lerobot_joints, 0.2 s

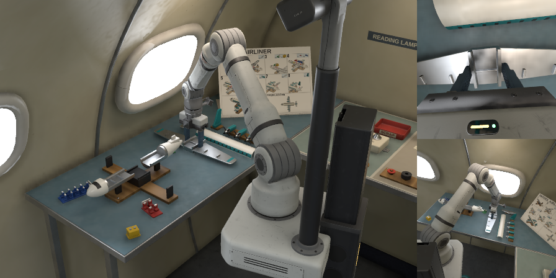R joints 42 46 94 0 40 66, 493 -383 29, 0 1 -100, -95 31 1, 59. Torso joints 540. Base. Camera -248 1312 1080, 32 -81 -49, -93 -37 0
{"j1.pos": 41.6, "j2.pos": 45.8, "j3.pos": 94.3, "j4.pos": 0.1, "j5.pos": 40.2, "j6.pos": 66.3, "grip.pos": 54, "t1.pos": 540.5, "forward.pos": 0.0, "left.pos": 0.0, "turn_left.pos": 0.0}

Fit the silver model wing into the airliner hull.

{"j1.pos": 41.6, "j2.pos": 45.9, "j3.pos": 94.2, "j4.pos": 0.1, "j5.pos": 40.2, "j6.pos": 66.3, "grip.pos": 42, "t1.pos": 540.5, "forward.pos": -0.1, "left.pos": 0.0, "turn_left.pos": 0.0}
